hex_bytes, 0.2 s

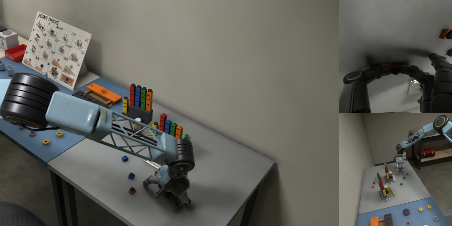R 75 1014 903, -5 96 28, -74 -23 64, 13, tips 0 -20 155, 30 94 176, 0 17 160, -30 94 176. Base. Camera 1022, 4 58 81, 100 -7 0

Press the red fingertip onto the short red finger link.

80480D7EB800800800FF58007968338008008008008B0879800800800800800800
